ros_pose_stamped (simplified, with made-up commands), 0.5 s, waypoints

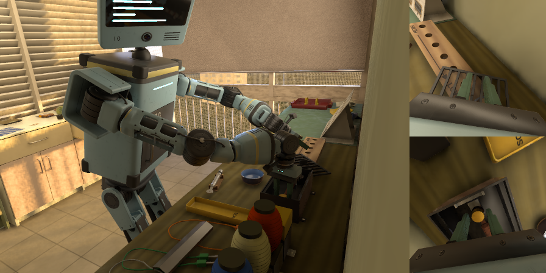R 576 -31 71, -1 0 -100, -90 43 1, 38. L 657 325 135, 68 38 -63, 48 -88 0, 26. Base. Camera 591 -940 609, -30 90 -32, 95 30 -6
right_pose: {position: {x: 0.5756, y: -0.0313, z: 0.0710}, orientation: {x: 0.533, y: -0.846, z: -0.002, w: 0.004}}
right_gripper: {position: 0.0378}
left_pose: {position: {x: 0.6571, y: 0.3252, z: 0.1346}, orientation: {x: -0.875, y: -0.225, z: -0.414, w: 0.108}}
left_gripper: {position: 0.0255}
base: {forward: 0.0000, left: 0.0000, turn_left: 0.000}

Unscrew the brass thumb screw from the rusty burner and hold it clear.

right_pose: {position: {x: 0.5756, y: -0.0310, z: 0.0710}, orientation: {x: 0.715, y: -0.699, z: -0.002, w: 0.004}}
right_gripper: {position: 0.0000}
left_pose: {position: {x: 0.6571, y: 0.3253, z: 0.1348}, orientation: {x: -0.875, y: -0.225, z: -0.414, w: 0.108}}
base: {forward: -0.0001, left: 0.0002, turn_left: 0.000}
